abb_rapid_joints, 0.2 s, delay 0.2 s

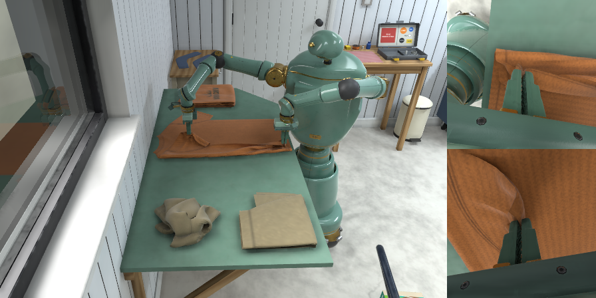R joints 14 102 -22 87 128 -84 86, 392 -616 70, 0 0 -100, -94 -35 0, 4. L joints 123 -20 -111 99 126 -71 151, 304 -141 55, 0 0 -100, 35 -94 0, 4. Torso joints 233. Base. Camera 1883 69 1039, -79 -26 -55, -32 95 0
T_ROB_R: MoveAbsJ [14.5,102.0,-22.2,86.8,128.2,-84.0,85.7], vmax, fine, tool0;
T_ROB_R: g_MoveTo 3.5;
T_ROB_L: MoveAbsJ [122.6,-20.2,-111.1,98.7,126.2,-71.0,151.0], vmax, fine, tool0;
T_ROB_L: g_MoveTo 3.5;
Set_torso [233.2];
Set_base [0.0,0.0,0.0];

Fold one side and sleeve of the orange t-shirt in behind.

T_ROB_R: MoveAbsJ [17.5,103.0,-32.4,87.8,126.7,-75.3,80.7], vmax, fine, tool0;
T_ROB_R: g_MoveTo 0.0;
T_ROB_L: MoveAbsJ [120.6,-20.8,-113.3,98.2,123.6,-69.2,151.0], vmax, fine, tool0;
T_ROB_L: g_MoveTo 0.0;
Set_base [-0.1,-0.1,0.0];
